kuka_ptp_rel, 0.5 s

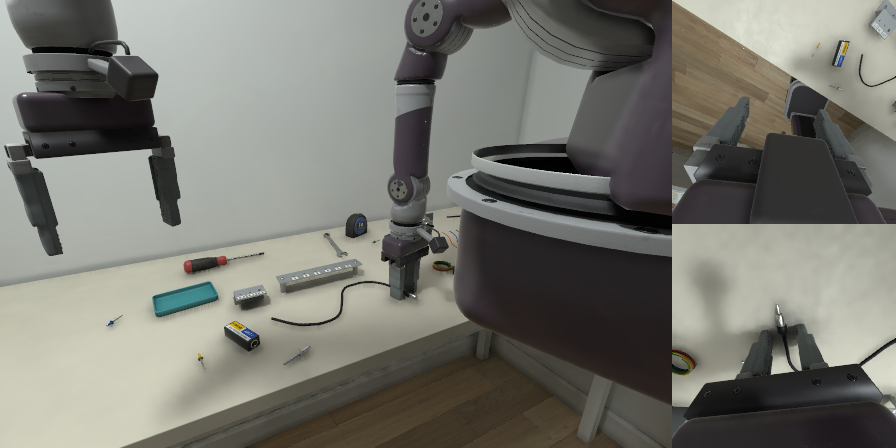R joints -2 52 39 87 3 1 5, 382 -175 813, -1 0 -100, 10 100 0, 36. L joints 17 24 17 103 0 37 -17, 427 300 1072, 0 0 -100, 0 -100 0, 94. Torso joints 826. Base. Camera 46 375 1180, 66 -68 -33, -72 -69 -2

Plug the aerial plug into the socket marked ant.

R: PTP_REL {A1 -0.09, A2 0.27, A3 -0.45, A4 0.08, A5 -0.71, A6 0.21, A7 0.78}
R: GRIP(0.1)
